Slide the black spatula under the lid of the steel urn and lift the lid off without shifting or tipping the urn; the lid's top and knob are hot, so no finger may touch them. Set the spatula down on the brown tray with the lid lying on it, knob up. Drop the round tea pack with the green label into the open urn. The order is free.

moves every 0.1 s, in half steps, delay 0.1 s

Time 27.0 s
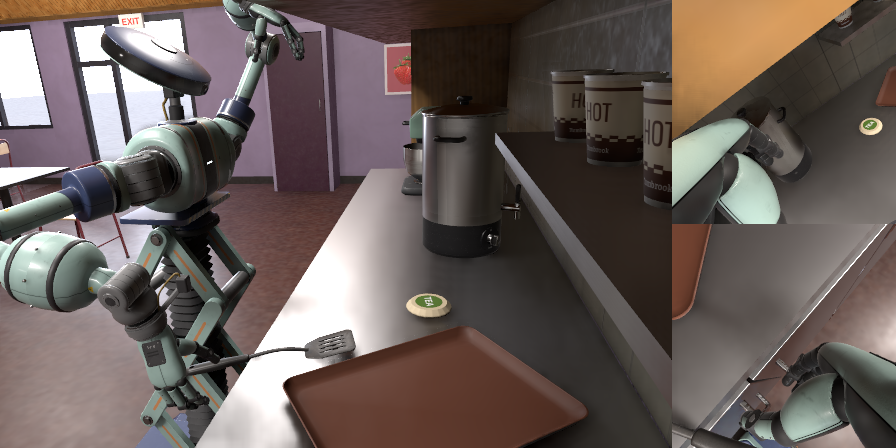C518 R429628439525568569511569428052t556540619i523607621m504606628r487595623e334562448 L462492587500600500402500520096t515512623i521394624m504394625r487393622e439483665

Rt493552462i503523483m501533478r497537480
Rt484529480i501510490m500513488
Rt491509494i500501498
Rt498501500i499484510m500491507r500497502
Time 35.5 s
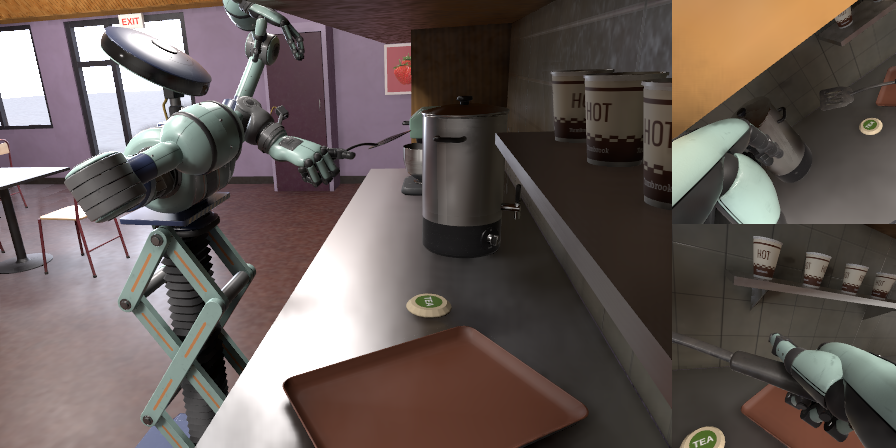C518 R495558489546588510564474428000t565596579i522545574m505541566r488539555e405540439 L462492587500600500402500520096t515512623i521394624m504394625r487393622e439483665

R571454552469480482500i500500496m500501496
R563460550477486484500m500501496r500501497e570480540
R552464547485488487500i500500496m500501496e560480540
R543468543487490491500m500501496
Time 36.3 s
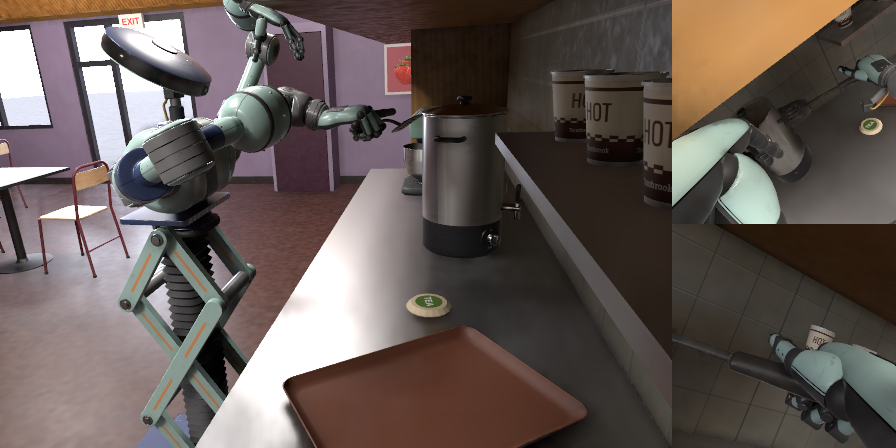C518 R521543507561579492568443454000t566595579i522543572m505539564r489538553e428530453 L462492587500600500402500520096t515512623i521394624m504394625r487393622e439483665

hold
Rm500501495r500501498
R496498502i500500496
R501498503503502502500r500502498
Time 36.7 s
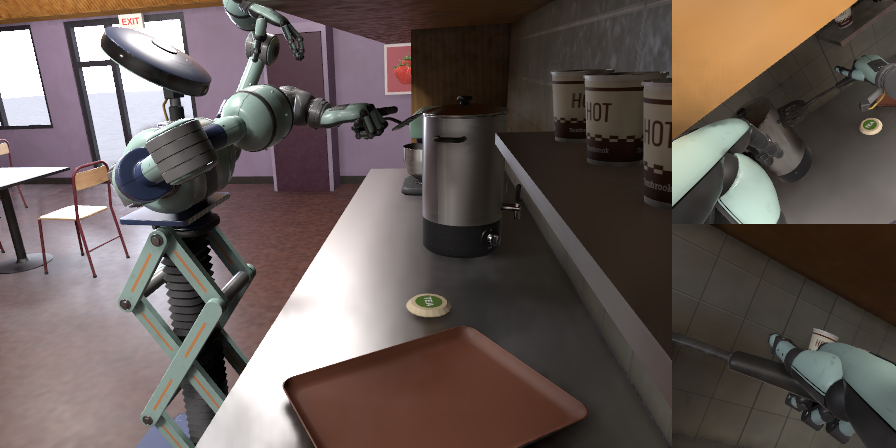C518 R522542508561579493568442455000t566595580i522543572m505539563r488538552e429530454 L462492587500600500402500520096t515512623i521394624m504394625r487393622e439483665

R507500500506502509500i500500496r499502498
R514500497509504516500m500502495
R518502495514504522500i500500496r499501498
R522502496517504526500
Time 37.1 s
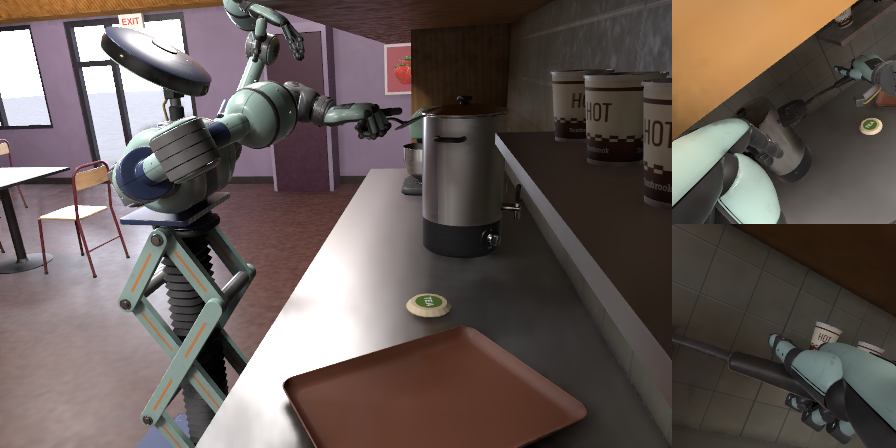C518 R524543508556583495571449452000t566595580i522542571m506538563r488538551e430530455 L462492587500600500402500520096t515512623i521394624m504394625r487393622e439483665

R522502496517506526500i500500496
R522502496517506526500r500502498e532494531
R522502496517506526500
R522502496517504526500i500500496
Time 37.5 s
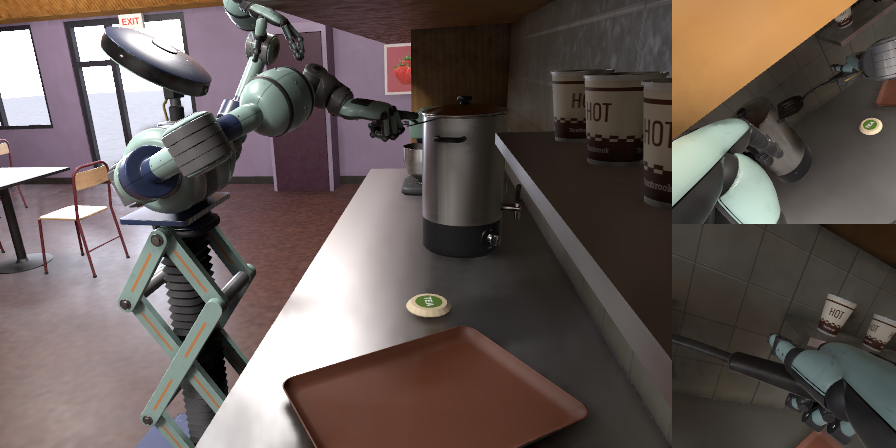C518 R529544506539592504577470444000t566595580i522542571m506538562r488537551e435528459 L462492587500600500402500520096t515512623i521394624m504394625r487393622e439483665

R522504496518504524500r499502498
R521504495516506523500
R517502497512504518500i500500495
R507500500508502510500
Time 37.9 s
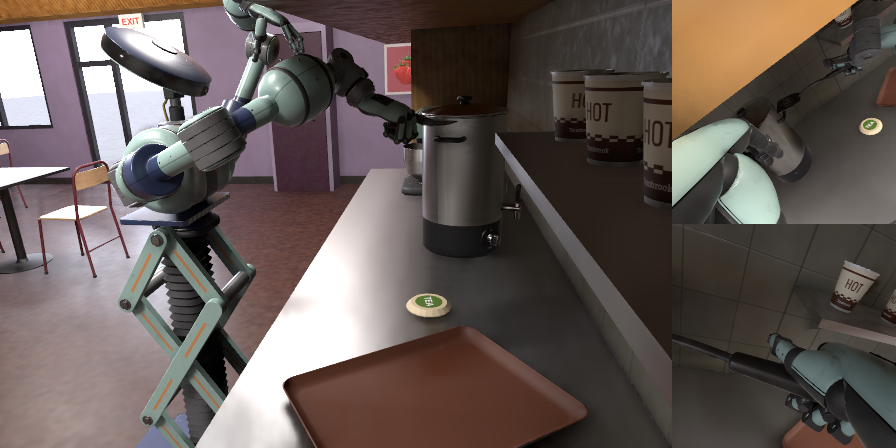C518 R534546505521597514578492439000t566595580i522541571m506538562r488538550e440527465 L462492587500600500402500520096t515512623i521394624m504394625r487393622e438483665

hold
Rm500502495
hold
R497498501r500501498
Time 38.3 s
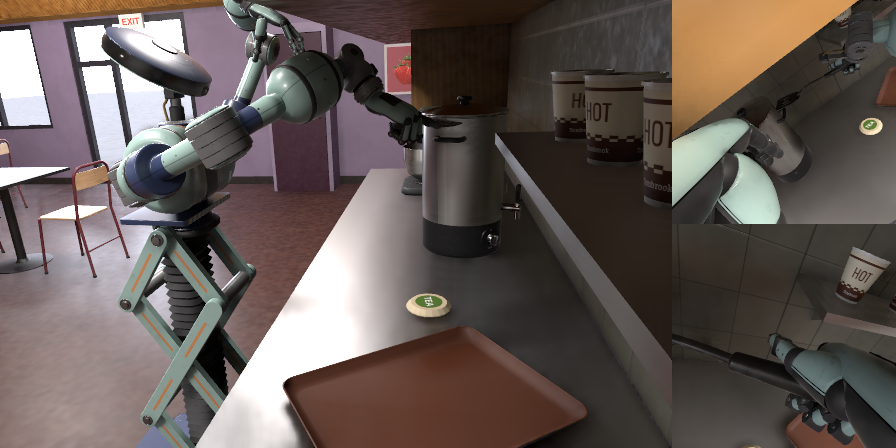C518 R535546505517597517578498438000t566595580i522541570m506538562r488537550e441527467 L462492587500600500402500520096t515512623i521394624m504394625r487393622e438483665

R501498503
R501500506499500497500
R502500508496500495500r500502498
R502500508497500493500
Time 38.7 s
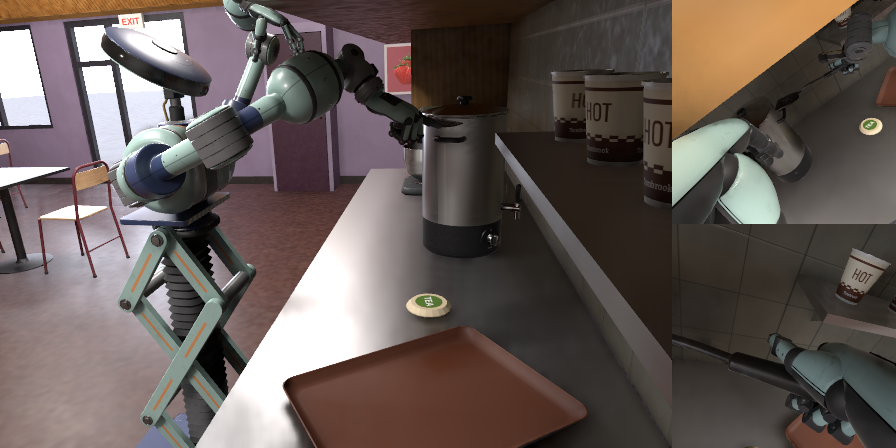C518 R536546506517597517578497438000t566595580i522541570m506537561r488537550e442527467 L462492587500600500402500520096t515512623i521394624m504394625r487393622e438483665

R502500508497498493500
R502500508497498493500r499502498
R503500509497500493500
R504502508497500493500
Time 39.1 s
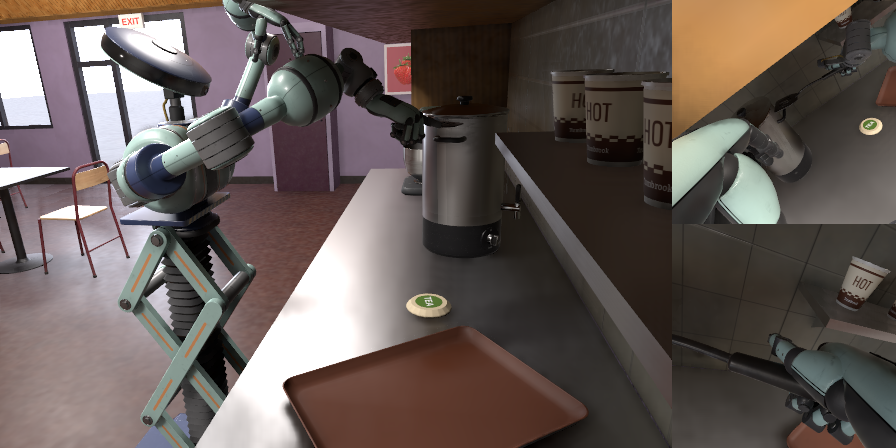C518 R537547507522597514578492438000t566595580i522541570m506537561r489537550e442527467 L462492587500600500402500520096t515512623i521394624m504394625r487393622e438483665

R502502508
hold
R498496503
R498496503
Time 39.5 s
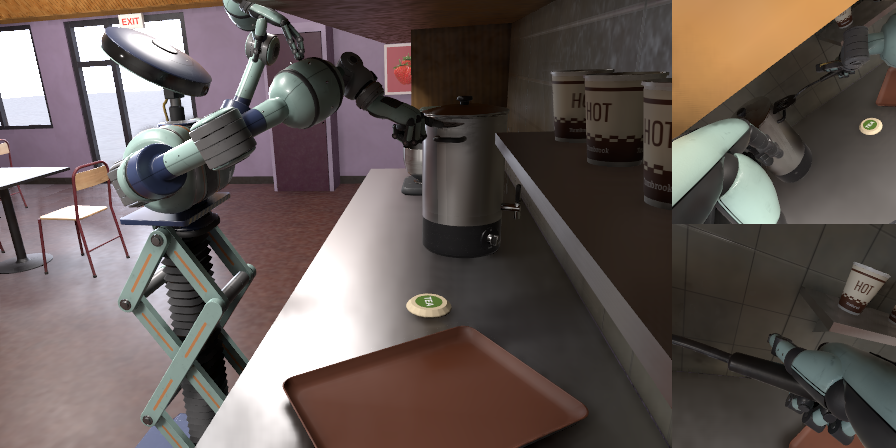C518 R538547509524596513578489439000t566595580i522541570m506537561r488537550e443527468 L462492587500600500402500520096t515512623i521394624m504394625r487393622e438483665

R498496506
R498498506
hold
R498498503
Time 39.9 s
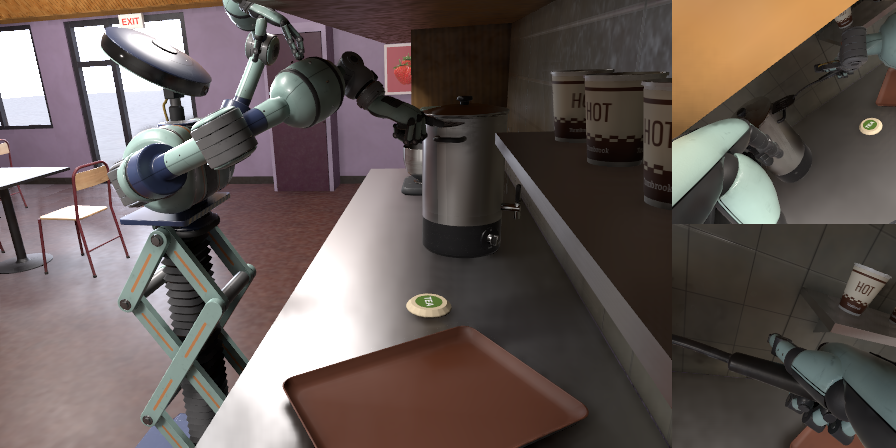C518 R539547509524596513578489439000t566595580i522541570m506537561r488537550e443527469 L462492587500600500402500520096t515512623i521394624m504394625r487393622e438483665

R498498506
hold
R494498501 L496500502
hold
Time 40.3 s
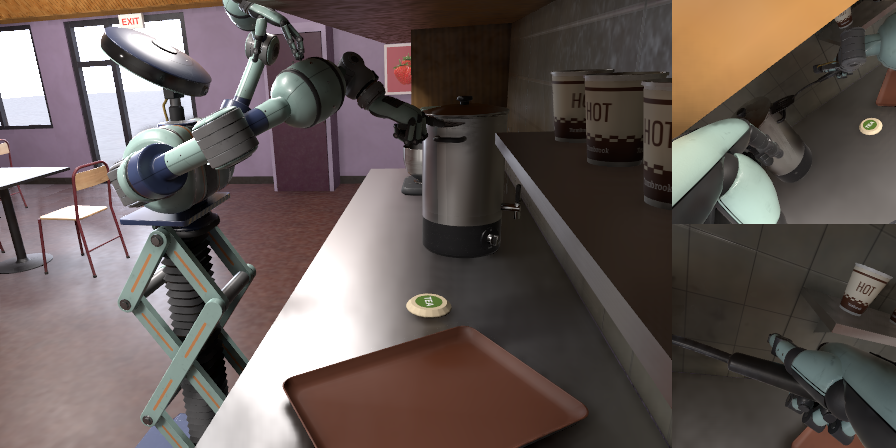C518 R539547510524596513578489439000t566595580i522541570m506537561r488537550e444527469 L462492587500600500402500520096t515512623i521394624m504394625r487393622e438483665

hold
hold
hold
hold
R497492501
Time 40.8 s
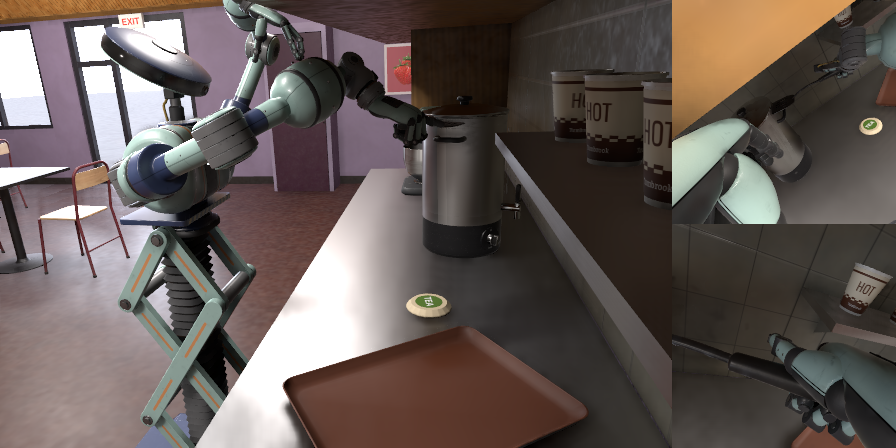C518 R539547510524596513578489439000t566595580i522541570m506537561r488537550e444527469 L462493587500600500402500520096t515512623i521394624m504394625r487393622e439483665

R496486502
R494482501498500499500
R494480501
R494480501
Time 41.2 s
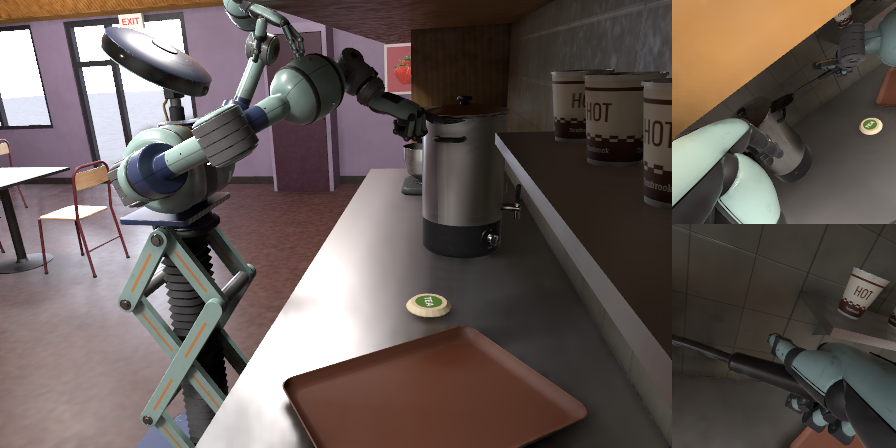C518 R539545510524596512578488439000t566595580i522541570m506537561r488537550e444526470 L462493587500600500402500520096t515512623i521394624m504394625r487393622e439483665

R494480501
R496480502
R498476503r500502498
R498474506
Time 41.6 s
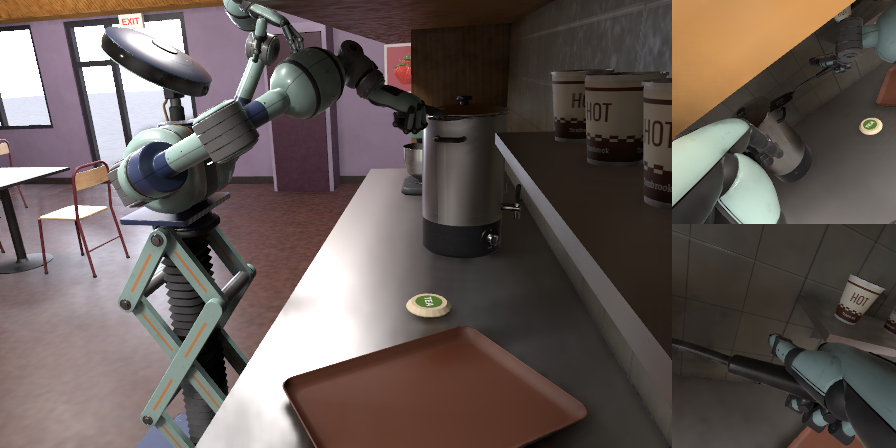C518 R539541510524596511578488439000t565595580i522540570m506537561r488537549e444525471 L462493587500600500402500520096t515512623i521394624m504394625r487393622e439483665

R499472509
R499474509504500498500
R499476509
R498484506
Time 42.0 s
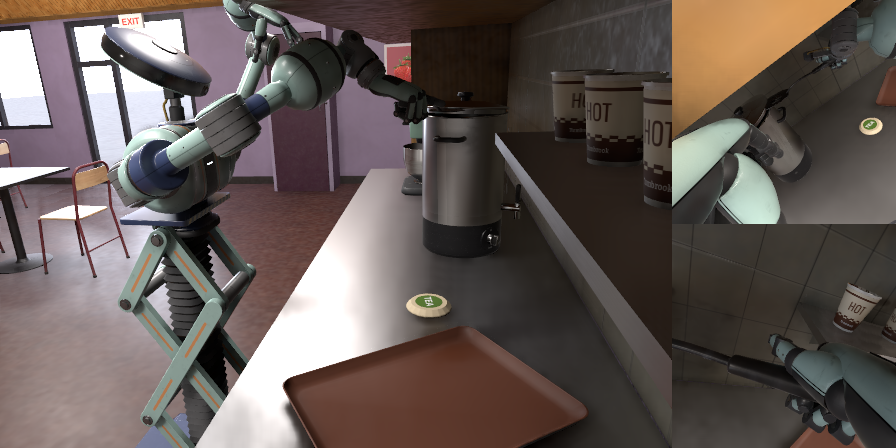C518 R540536511524596511578488439000t565596580i522540570m506537561r489537549e445522474 L462493587500600500402500520096t515512623i521394624m504394625r487393622e439483665

R498492503504500498500
hold
R494496501
hold
hold
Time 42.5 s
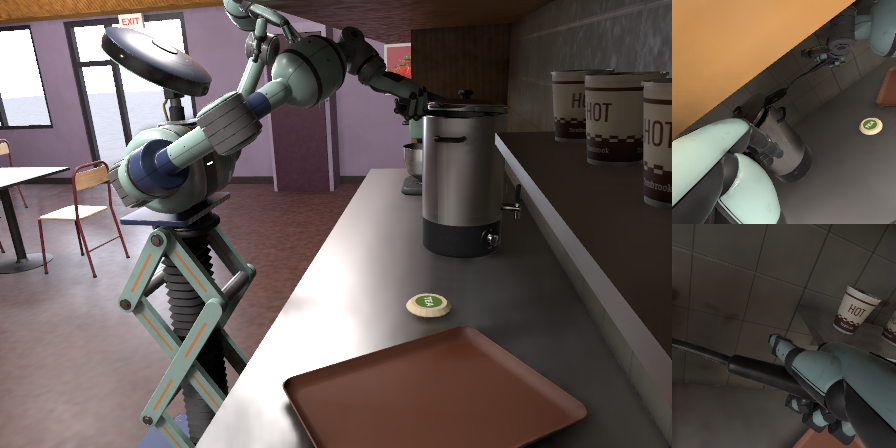C518 R540535511524596512578488439000t565596580i522540570m506537561r489537549e445522474 L462493587500600500402500520096t515512623i521394624m504394625r487393622e439483665

R494496501
hold
R494496501
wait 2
R494496501499498490500
R497496501495498479500
R499498497489500473500r499502498 L496498499
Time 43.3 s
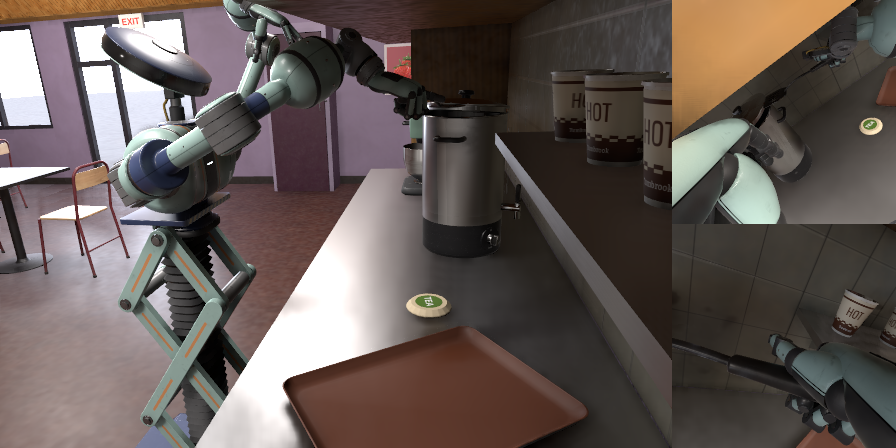C518 R540534511528595510578483439000t565596580i522540570m506537561r489537549e445522474 L462493587500600500402500520096t515512623i521394624m504394625r487393622e439483665

R501496498487500469500e501514491
R501498498485500468500m500502495
R501496498486498467500
R503500499485498466500r500502498
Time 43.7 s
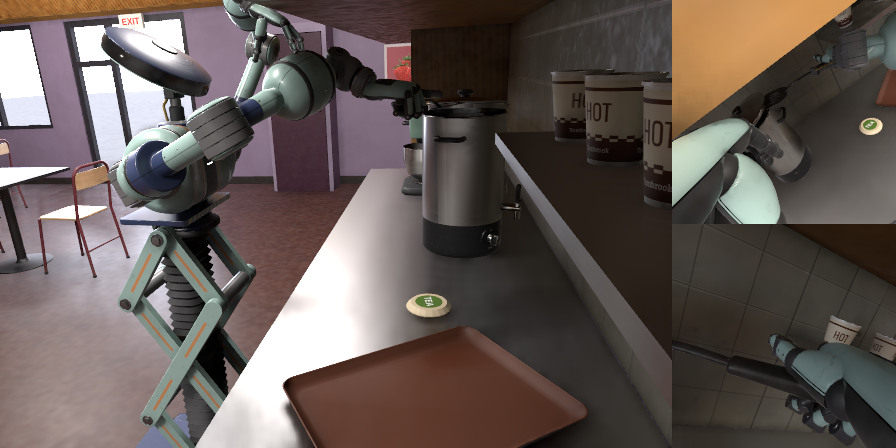C518 R542534510548588499572460443000t565596580i522540570m506537560r488537548e442523469 L462492587500600500402500520096t515512623i521394624m504394625r487393622e439483665

R502500501485500468500i500501495
R496500507486502471500e509512504
R487498515488508475500m499502495e515508513
R466496533494518484500e528500533
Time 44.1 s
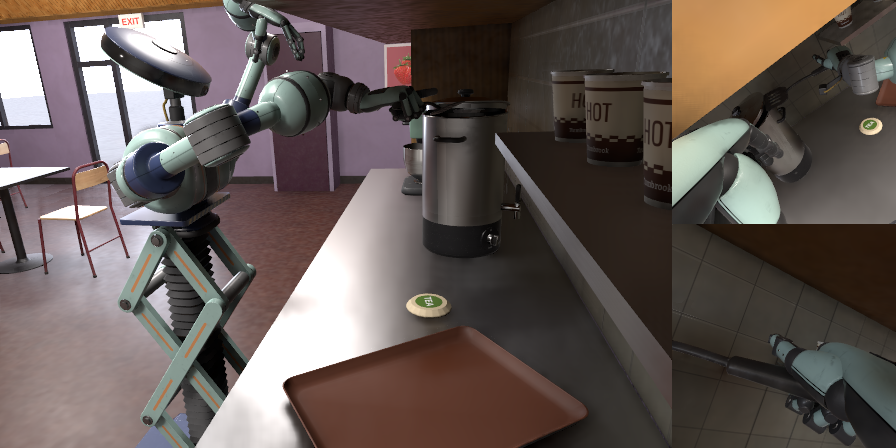C518 R543534510566574488560438449000t565596580i522540570m506536560r489537548e441526467 L462492587500600500402500520096t515512623i521394624m504394625r487393622e439483665

R447498551497528493500
R437498561499534497500
R438498564502534501500e545482581
R441500559504532505500e532470582
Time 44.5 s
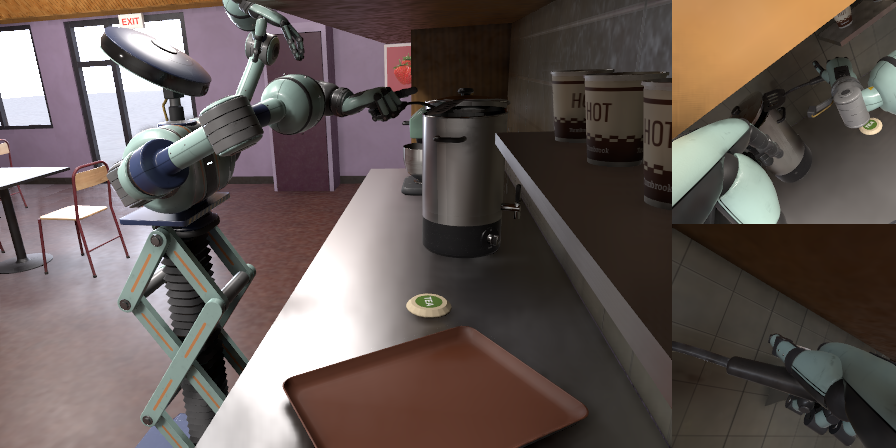C518 R533534519566570472544434439000t565596580i522540569m505536559r489537548e446523475 L462492587500600500402500520096t515512623i521394624m504394625r487393622e439483665

R449502550507528507500e521464577
R467504535515518513500e511476551
R483506522524506518500e503486524
R491508510529500522500e500492507
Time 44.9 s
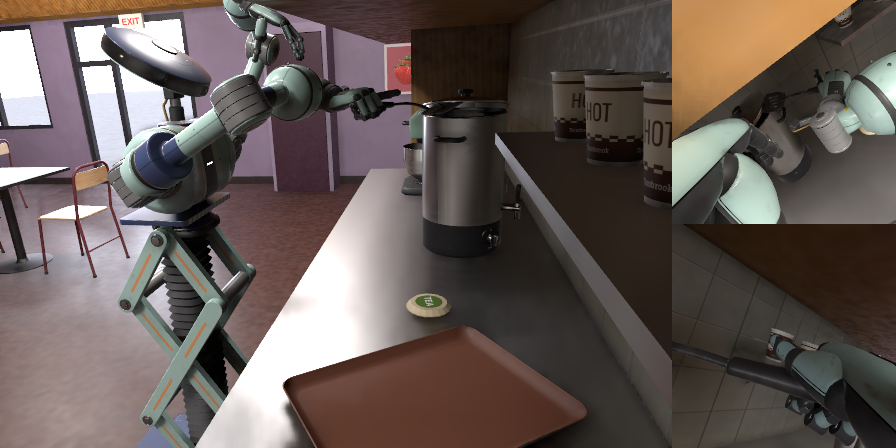C518 R524535527555577468538442428000t565596580i522540570m505536559r489537548e449515488 L462492587500600500402500520096t515512623i521394624m504394625r487393622e439484665

R494508506532498521500e497494501
R497506501532496521500e494496494
R501506498530494520500e494498491
R503504495529492517500e495502487
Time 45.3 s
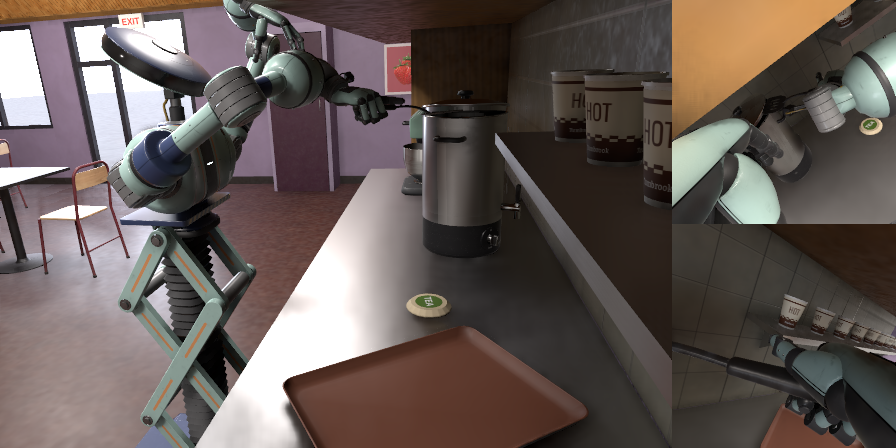C518 R524538528541590486547466418000t565596580i522540570m505536559r489537548e446511488 L463493587500600500402500520096t515512623i521394624m504394625r487393622e439484665

R509502490528488516500
R529502478518480510500
R548502467509470504500
R560502461504466498500
